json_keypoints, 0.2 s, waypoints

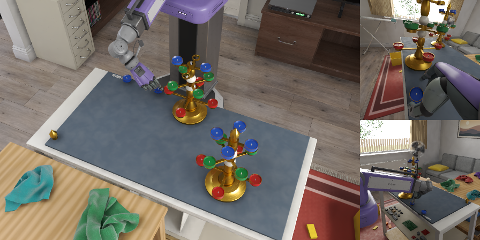R 486 188 63, -45 22 -87, 44 90 0, 36, tips 15 10 122, 15 85 123, 6 36 87, -8 31 78, -18 32 70. Base. Camera 1416 889 1163, -55 -35 -76, -53 85 0
{"arm": {"points": [540.4, 162.6, 167.3, 474.0, 163.4, 63.6, 498.3, 213.5, 63.3], "thumb": [14.9, 9.8, 121.6], "index": [15.0, 84.5, 122.8], "middle": [6.1, 36.4, 86.9], "ring": [-8.4, 31.4, 78.3], "little": [-18.2, 32.4, 70.1]}, "base": [0.0, 0.0, 0.000]}

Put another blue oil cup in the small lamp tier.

{"arm": {"points": [541.0, 163.8, 142.4, 477.3, 170.0, 38.6, 496.3, 209.3, 38.4], "thumb": [14.9, 18.6, 121.6], "index": [15.1, 74.4, 122.9], "middle": [6.0, 36.4, 87.0], "ring": [-8.5, 31.3, 78.1], "little": [-17.7, 32.5, 70.0]}, "base": [-0.1, 0.2, 0.000]}
